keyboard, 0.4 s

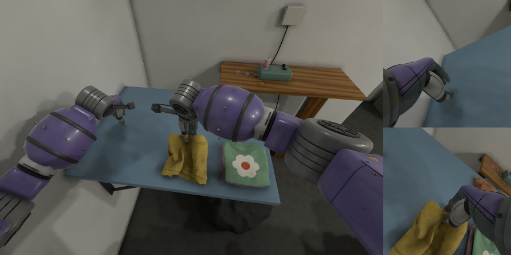R -20 475 379, -4 96 -27, 13 28 95, 0, tips 12 35 124, 21 50 125, 3 50 127, -12 47 122. L -271 462 471, -4 99 14, 28 14 -95, 27, tips 15 -26 124, 21 -68 125, 4 -68 125, -13 -68 122. Base. Head 8 48. Camera 545, 0 74 67, 100 0 0

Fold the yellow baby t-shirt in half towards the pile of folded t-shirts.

R> d2 f25 w18 x1
